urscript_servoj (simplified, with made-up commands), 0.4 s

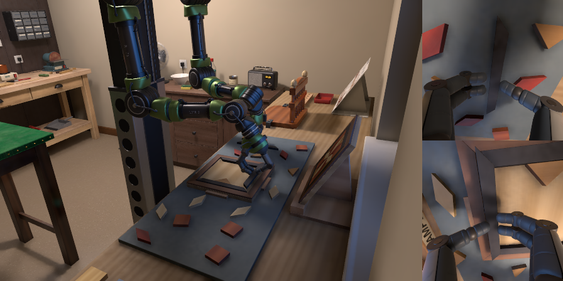R joints -12 -3 96 -9 -54 -167, 505 -148 48, 0 0 -100, -100 -1 0, 10, tips 0 -13 128, 12 14 131, -12 14 132. L joints -25 -4 95 -37 -108 -69, 402 141 35, 0 0 -100, -4 100 0, 18, tips 0 19 129, 12 -17 131, -12 -17 130. Torso joints 786. Base. Camera 841 -1023 581, -46 80 -39, 87 48 -5
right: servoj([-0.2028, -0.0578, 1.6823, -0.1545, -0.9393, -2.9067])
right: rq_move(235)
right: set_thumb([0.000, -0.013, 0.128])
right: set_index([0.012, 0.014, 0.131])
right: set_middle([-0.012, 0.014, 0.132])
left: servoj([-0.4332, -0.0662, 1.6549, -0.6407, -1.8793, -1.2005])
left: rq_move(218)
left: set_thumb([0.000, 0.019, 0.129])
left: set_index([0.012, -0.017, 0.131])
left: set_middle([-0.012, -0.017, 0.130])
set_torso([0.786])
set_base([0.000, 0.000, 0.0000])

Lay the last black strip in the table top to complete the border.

right: servoj([-0.1874, -0.0566, 1.6657, -0.0892, -0.9110, -2.9329])
right: rq_move(255)
right: set_thumb([0.000, -0.009, 0.126])
right: set_index([0.012, 0.011, 0.130])
right: set_middle([-0.012, 0.012, 0.131])
left: servoj([-0.4284, -0.0580, 1.6431, -0.6467, -1.8760, -1.2158])
left: set_thumb([0.000, 0.018, 0.129])
left: set_index([0.012, -0.018, 0.131])
set_base([0.000, 0.000, 0.0004])
